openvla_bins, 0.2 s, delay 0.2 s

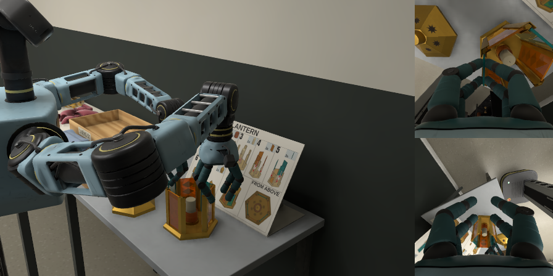R 24 124 901, 0 94 35, -97 9 -24, 22, tips 18 -19 131, 19 20 131, -19 19 131, -19 -19 131. L -109 127 1226, -2 94 35, 94 13 -31, 0, tips 18 7 130, 19 -7 130, -19 -7 130, -19 7 130. Base. Camera 704, 1 -94 -35

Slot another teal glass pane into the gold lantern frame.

128 128 128 128 128 128 51 128 128 128 128 128 128 128 128 128 128 128 128 128 129 128 128 128 128 0 128 128 128 128 128 128 128 128 128 128 128 128 128 128 128
